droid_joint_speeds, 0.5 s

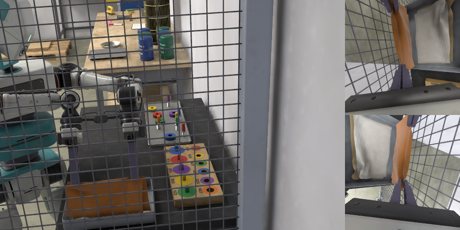R joints 107 -1 -102 68 81 -90 10, 591 -15 1016, 42 -26 -87, 74 -46 50, 10. L joints 86 28 -70 66 77 -76 -85, 688 145 1017, 42 -26 -87, -74 45 -50, 2. Torso joints 352. Base. Camera 1755 -487 1756, -74 55 -40, 61 79 -5

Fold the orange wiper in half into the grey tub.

[-0.04, -0.02, -0.07, 0.09, -0.02, 0.06, 0.13, 0.96, -0.06, 0.11, -0.09, 0.17, 0.01, 0.10, 0.07, 0.99, -0.001, 0.000, 0.000, 0.000]
